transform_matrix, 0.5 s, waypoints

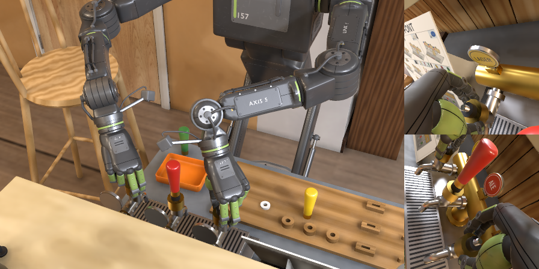R 627 -109 152, 0 0 -100, 65 76 0, 29, tips 15 25 124, 24 68 125, 6 69 125, -10 43 56, -22 42 51. L 627 110 152, 1 -1 -100, -64 -77 0, 29, tips 14 -24 124, 24 -68 126, 6 -68 125, -10 -43 56, -22 -42 51. Base. Camera 1284 384 985, -69 -33 -65, -42 91 -2
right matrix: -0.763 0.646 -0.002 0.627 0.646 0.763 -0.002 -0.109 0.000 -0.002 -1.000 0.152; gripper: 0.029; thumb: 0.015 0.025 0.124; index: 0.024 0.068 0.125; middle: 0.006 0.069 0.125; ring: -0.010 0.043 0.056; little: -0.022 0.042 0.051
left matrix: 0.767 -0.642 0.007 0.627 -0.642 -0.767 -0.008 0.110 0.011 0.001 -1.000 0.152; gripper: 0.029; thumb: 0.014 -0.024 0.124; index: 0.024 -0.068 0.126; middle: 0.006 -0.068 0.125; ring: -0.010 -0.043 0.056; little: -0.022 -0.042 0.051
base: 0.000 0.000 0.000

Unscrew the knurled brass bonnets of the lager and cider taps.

right matrix: -0.905 0.426 -0.006 0.627 0.426 0.905 0.005 -0.109 0.007 0.002 -1.000 0.152; gripper: 0.016; thumb: 0.015 0.026 0.124; index: 0.024 0.068 0.126; middle: 0.006 0.068 0.125; ring: -0.010 0.044 0.055
left matrix: 0.907 -0.421 0.006 0.627 -0.421 -0.907 -0.006 0.110 0.008 0.003 -1.000 0.153; gripper: 0.016; thumb: 0.014 -0.023 0.124; index: 0.024 -0.067 0.126; middle: 0.006 -0.069 0.125; little: -0.021 -0.042 0.051
base: 0.000 0.000 -0.001
